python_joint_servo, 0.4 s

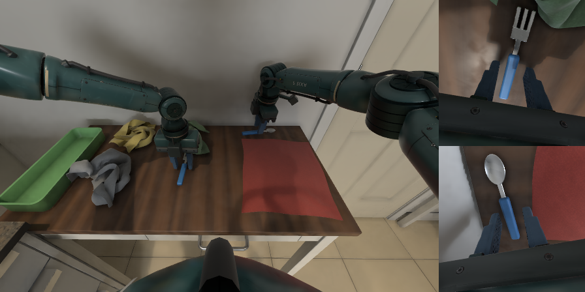R joints 96 14 -113 47 -75 70 -68, 654 -152 890, 16 2 -99, -97 -16 -16, 32. L joints 112 23 -127 96 110 -62 58, 474 113 876, 1 0 -100, -4 -100 0, 35. Torso joints 343. Base. Head 0 42. Camera 113 0 1278, 74 0 -67, 0 -100 0
right.servo_j([1.683, 0.248, -1.966, 0.822, -1.301, 1.230, -1.191])
right.gripper.move(0.032)
left.servo_j([1.959, 0.410, -2.210, 1.668, 1.912, -1.087, 1.018])
left.gripper.move(0.035)
torso.move(0.343)
base.move(0.000, 0.000, 0.000)
head.move(0.000, 0.732)

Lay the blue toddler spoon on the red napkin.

right.servo_j([1.655, 0.215, -1.962, 0.753, -1.298, 1.226, -1.224])
left.servo_j([1.921, 0.427, -2.170, 1.669, 1.868, -1.112, 1.036])
torso.move(0.344)
